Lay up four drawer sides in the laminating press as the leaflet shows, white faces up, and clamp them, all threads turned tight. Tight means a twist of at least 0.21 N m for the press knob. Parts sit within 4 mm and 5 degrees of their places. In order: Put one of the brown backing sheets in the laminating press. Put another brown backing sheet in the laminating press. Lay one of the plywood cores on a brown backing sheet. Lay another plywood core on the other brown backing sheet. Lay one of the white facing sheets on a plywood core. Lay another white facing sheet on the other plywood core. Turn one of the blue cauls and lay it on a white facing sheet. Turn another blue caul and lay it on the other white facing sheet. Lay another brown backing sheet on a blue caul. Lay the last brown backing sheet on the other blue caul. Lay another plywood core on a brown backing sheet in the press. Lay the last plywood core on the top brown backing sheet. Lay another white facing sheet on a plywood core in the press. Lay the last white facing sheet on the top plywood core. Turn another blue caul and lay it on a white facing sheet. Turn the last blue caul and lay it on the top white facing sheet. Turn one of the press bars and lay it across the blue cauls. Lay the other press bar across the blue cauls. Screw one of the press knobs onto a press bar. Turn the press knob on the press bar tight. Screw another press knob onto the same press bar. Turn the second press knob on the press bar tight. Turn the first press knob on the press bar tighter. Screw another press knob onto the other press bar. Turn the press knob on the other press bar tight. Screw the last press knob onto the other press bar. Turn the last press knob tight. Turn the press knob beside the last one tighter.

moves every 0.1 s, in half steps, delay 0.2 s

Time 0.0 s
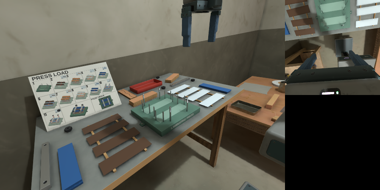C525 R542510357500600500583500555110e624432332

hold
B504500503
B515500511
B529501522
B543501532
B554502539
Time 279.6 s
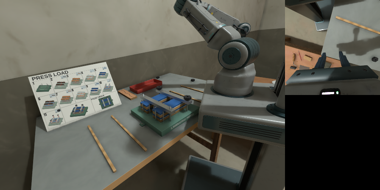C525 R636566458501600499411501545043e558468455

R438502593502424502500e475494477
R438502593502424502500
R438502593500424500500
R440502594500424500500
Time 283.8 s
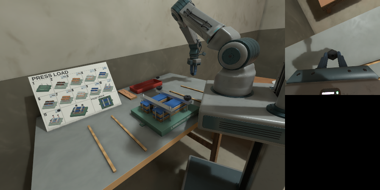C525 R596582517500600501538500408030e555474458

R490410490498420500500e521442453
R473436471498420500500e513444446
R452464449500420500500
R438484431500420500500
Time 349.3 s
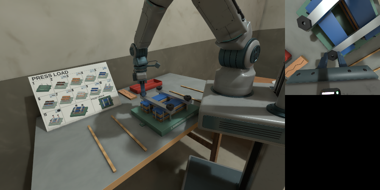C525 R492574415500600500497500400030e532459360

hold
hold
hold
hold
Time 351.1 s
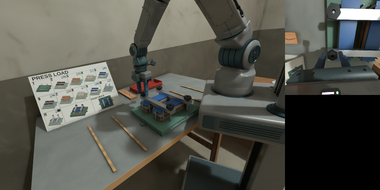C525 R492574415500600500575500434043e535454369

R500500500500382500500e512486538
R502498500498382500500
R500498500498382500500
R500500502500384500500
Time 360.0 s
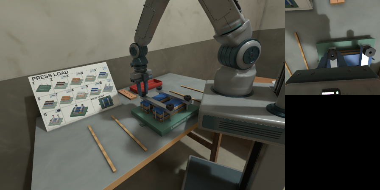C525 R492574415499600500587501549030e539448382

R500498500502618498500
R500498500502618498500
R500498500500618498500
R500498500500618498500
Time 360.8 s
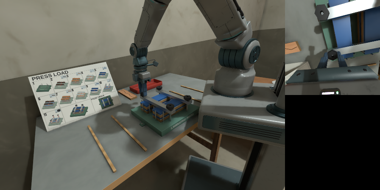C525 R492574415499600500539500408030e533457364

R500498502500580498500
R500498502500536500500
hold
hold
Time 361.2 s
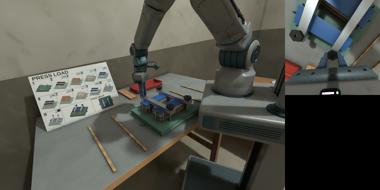C525 R492574414499600500467500406030e530463355

R500498502500500498513
hold
R500498500
hold
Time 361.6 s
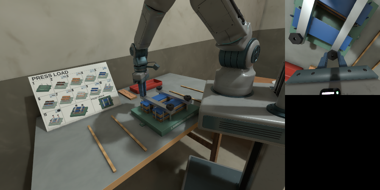C525 R492574415500600500463500407042e530464355

R500500500500482500500
R500500500500438500500
R502500500500402500500
R502500500500386500500e515468540
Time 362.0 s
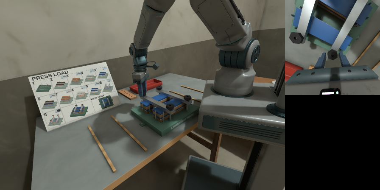C525 R492574415500600500467500406043e530463355

R500500500500382500500
R500500500498382500500
R500500500498382500500
R502500500498384500500e515478542
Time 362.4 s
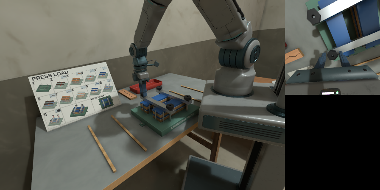C525 R492574415500600500541500409043e533457363

R500498500500382500500
R500498500500382500500
R500500500498384500500
R500500500498384500500
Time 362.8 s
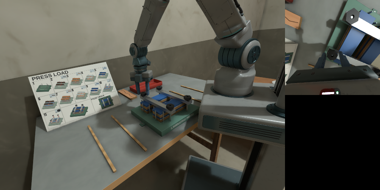C525 R492574415500600500595500469043e536452373

R500500500500384500500
R500500500500382500500
R500500500500382500500e509490535
R500498500498384500500
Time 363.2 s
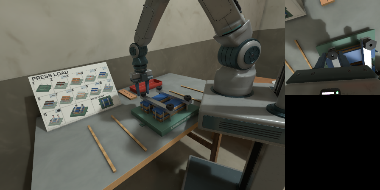C525 R492574415500600500587500550043e539449382

R502500500498384500500
R500500500500384500500
R500500500500382500500
R500500500500382500500
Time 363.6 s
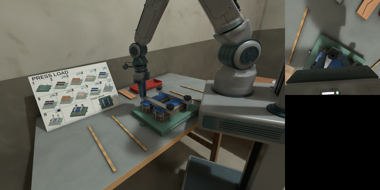C525 R492574415500600500521500598043e541447390

R500500502498400500500e507498525
R500498500500444500500
R500498498500482500500
hold
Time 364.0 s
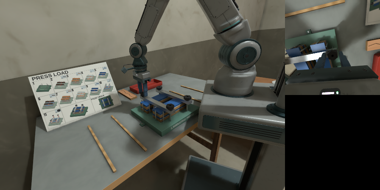C525 R492574415500600500444500583043e543446396

hold
R500500502500500500473
R500500500
hold
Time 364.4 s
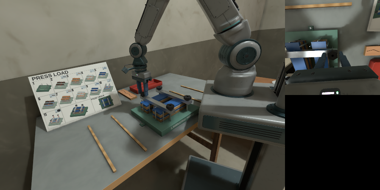C525 R492574415500600500437500578043e543446396

hold
R502500500500518500500
R502500500500560500500
R502500500500596500500
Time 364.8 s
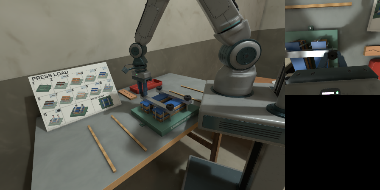C525 R492574415500600500437500578030e543446396

R502500500500612500500
R502500500500614500500
R502500500500614500500
R502500500502614498500
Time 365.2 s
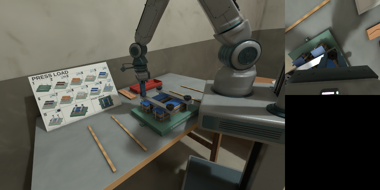C525 R492574415500600500489500599030e542446392

R502500500502614498500
R500500500502614498500e487512456
R500500500500614498500
R500500500502614498500
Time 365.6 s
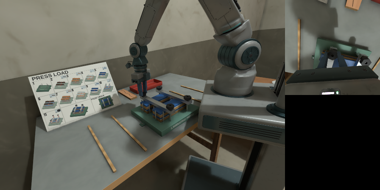C525 R492574415500600500565500576030e540448385

R500500500502614498500
R500500500502614498500e484518452
R500500500502614498500
R500500500500606498500
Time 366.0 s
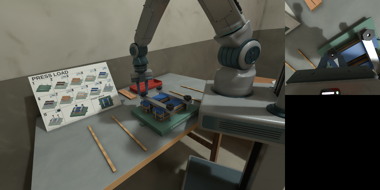C525 R492574415499600500600501505030e538450377

R500500500500584498500
R500500500500564498500e489518468
R500500500500556498500
R500498500500554498500
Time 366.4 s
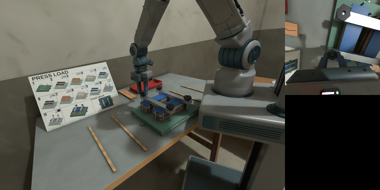C525 R492574415499600500578500437030e535453369

R500498500500554498500
R500498500500554498500
R500498500500554498500
R500498500500554498500
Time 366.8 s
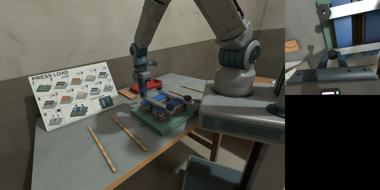C525 R492574415499600500548500412030e534456364

R500498500500554498500
R500498500500556498500
R500498500500556498500
R500498500500554498500
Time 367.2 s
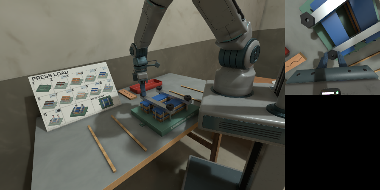C525 R492574415499600500511500401030e532459360

R500498502500554500500e489522476
R500498502500554500500
R500498502500554498500
R500498502500546500500
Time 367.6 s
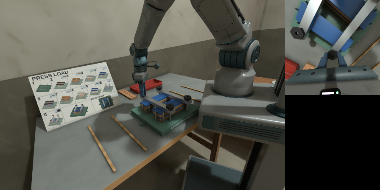C525 R492574414499600500472500404030e531463356

R500498500500528500500
hold
hold
hold
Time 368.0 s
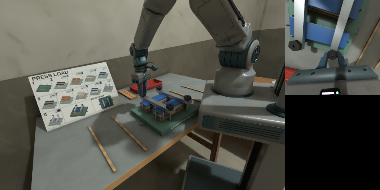C525 R492574414500600500445500417030e529466352

hold
hold
R500496502
hold
hold
R500496502500500500513
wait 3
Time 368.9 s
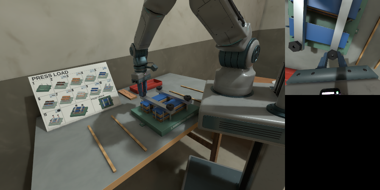C525 R492574415500600500444500417039e529466352

R500500498500484500500
R500500500500442500500
R502500500500408498500
R500500502500392500500
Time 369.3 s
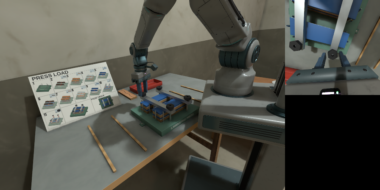C525 R492573415500600500447500415043e530465353

R500500500500390500500
R500500500500390500500e514472538
R500500500500390500500
R500500500498390500500
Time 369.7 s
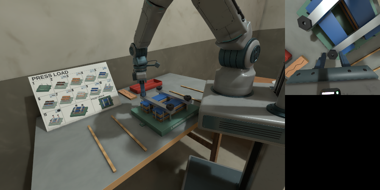C525 R492574415500600500515500401043e532459361

R502498500498390500500
R500498500500390500500
R500500500500390500500
R500500500500392500500e509486535
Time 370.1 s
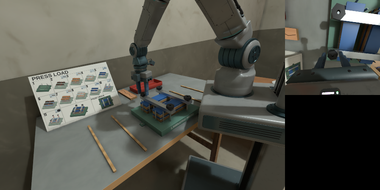C525 R492574415500600500581500441043e535453370

R500500500500392500500
R502500498500390500500
R500500500498390500500
R500500502498390498500
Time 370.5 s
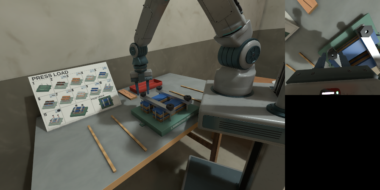C525 R492574415500600500599500515043e538450377

R500498500500406500500
R500498500500446500500
hold
hold
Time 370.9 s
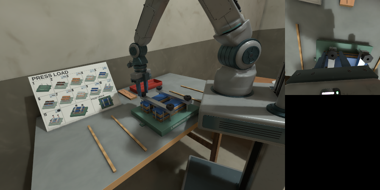C525 R492573415500600500562500579043e540447385

hold
hold
hold
R500502500
hold
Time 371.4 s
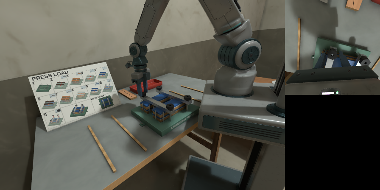C525 R492573415500600500556500583043e540447386

hold
R502500500
hold
R500500500500500500473
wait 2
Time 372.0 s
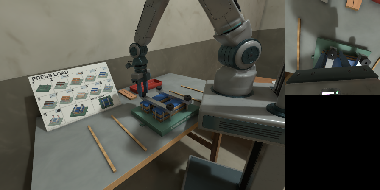C525 R492574415500600500556500583043e540447386

hold
R500500500500502500500
R500500500500518500500
R500500500500540500500
R500500500500552500500
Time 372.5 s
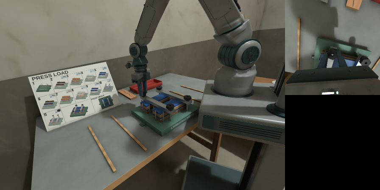C525 R492574415500600500557500582030e540447386

R500500500500556500500e493506475
R500500500502556500500
R500500502502556500500
R500500502500556500500
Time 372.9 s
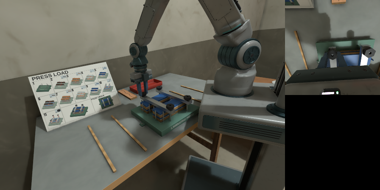C525 R492574414500600500582500557030e539448383

R500500502502556500500
R500500502502556500500
R500500502502556500500
R500500502502556500500
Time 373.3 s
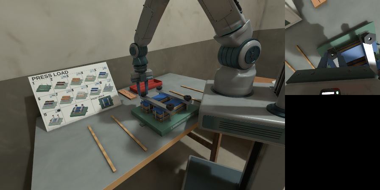C525 R492574414500600500598500521030e538449379

R500500502502556500500
R500500502502556500500
R502500502502556500500
R502500502502556498500
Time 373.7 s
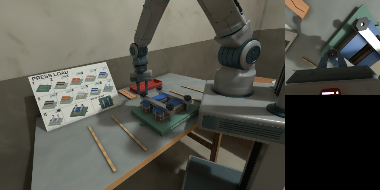C525 R492574414499600500598500481030e537451375

R502500502502556498500
R502498502502556498500e491516469
R502498502502556498500
R502498502502556498500
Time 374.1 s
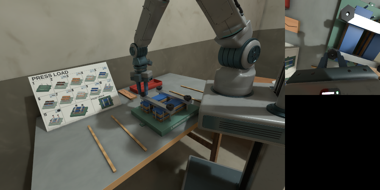C525 R492574414499600500583500445030e536453371

R502500502500490500500
hold
hold
hold
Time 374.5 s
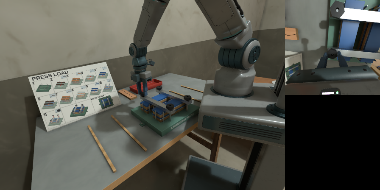C525 R491574414499600500578500438031e535454368

hold
R503500503500512500500
R503500503500520500500
hold
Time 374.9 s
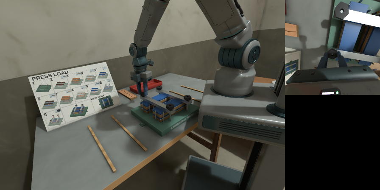C525 R491574414499600500579500439030e535454369

R505500503502512498500
hold
hold
R502500500500500500500
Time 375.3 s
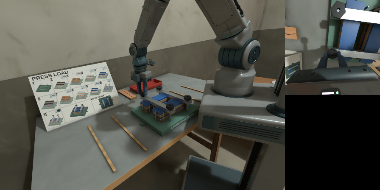C525 R491574414499600500574500433032e535454368

hold
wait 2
R500500500500500500500
hold
hold
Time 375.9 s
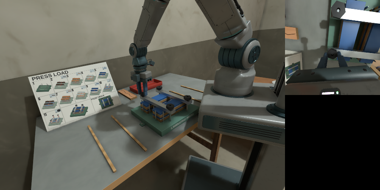C525 R491574414499600500575500433031e535454368

hold
R500500500500500500512
hold
hold
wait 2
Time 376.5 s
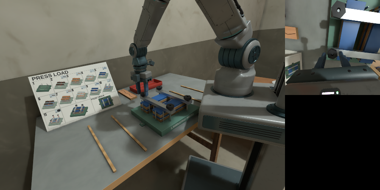C525 R491574414499600500575500434043e535454368

R502490502500504500500
R505474503
R506458499502490498500
R508448490502470498500
R511460483500450500500
R514480481500438500500
